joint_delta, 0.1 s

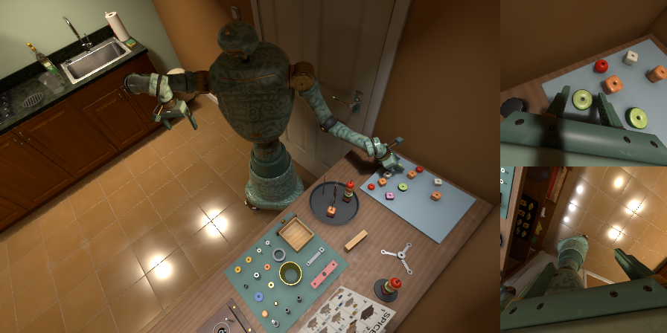R joints 135 53 -96 112 -106 133 -167, 365 -240 1280, 0 0 -100, 0 -100 0, 110. L joints 4 21 42 97 12 -104 88, 263 693 905, -11 69 -72, 99 16 0, 50. Torso joints 384. Base. Camera 1042 301 1980, -55 -24 -80, -16 97 -19

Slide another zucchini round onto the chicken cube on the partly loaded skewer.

L494499493484490522506500 B500500500
